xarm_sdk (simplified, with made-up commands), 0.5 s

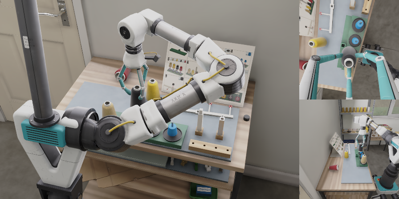R 400 -176 214, 1 1 -100, -94 34 0, 43, tips 0 -29 199, 24 14 199, -23 14 199. Base. Camera -555 -522 1103, 70 22 -68, 26 -96 -4
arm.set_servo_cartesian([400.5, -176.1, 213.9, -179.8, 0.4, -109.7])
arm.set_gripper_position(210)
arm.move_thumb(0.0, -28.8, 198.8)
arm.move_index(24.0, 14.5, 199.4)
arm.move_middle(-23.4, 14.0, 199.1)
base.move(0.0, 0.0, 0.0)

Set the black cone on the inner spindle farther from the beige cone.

arm.set_servo_cartesian([371.8, -233.0, 206.1, -180.0, -0.1, -109.7])
arm.set_gripper_position(140)
arm.move_thumb(0.0, -19.2, 196.4)
arm.move_index(9.7, 5.4, 195.5)
arm.move_middle(-9.5, 6.0, 195.4)
base.move(0.0, 0.2, 0.0)
